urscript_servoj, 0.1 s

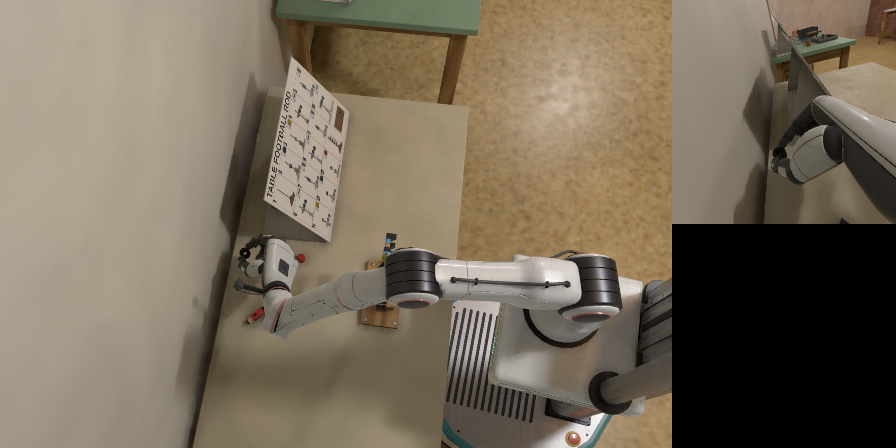R joints -14 70 72 118 -65 32, 834 -21 94, 71 -17 -68, -23 -97 1, 10, tips 22 43 177, 23 86 178, 9 63 90, -14 59 80, -31 59 73. Torso joints 589. Base. Camera 404 454 1759, 12 -34 -93, -97 -25 -4
servoj([-0.2503, 1.2296, 1.2582, 2.0534, -1.1267, 0.5650])
rq_move(236)
set_thumb([0.022, 0.043, 0.177])
set_index([0.023, 0.086, 0.178])
set_middle([0.009, 0.063, 0.090])
set_ring([-0.014, 0.059, 0.080])
set_little([-0.031, 0.059, 0.073])
set_torso([0.589])
set_base([0.000, 0.000, 0.0000])

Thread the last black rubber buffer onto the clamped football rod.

servoj([-0.2190, 1.0431, 1.5076, 1.7426, -0.9438, 0.5781])
rq_move(255)
set_thumb([0.022, 0.062, 0.172])
set_index([0.025, 0.069, 0.172])
set_middle([0.009, 0.064, 0.089])
set_ring([-0.014, 0.061, 0.079])
set_little([-0.030, 0.059, 0.072])
set_base([0.000, 0.000, 0.0001])
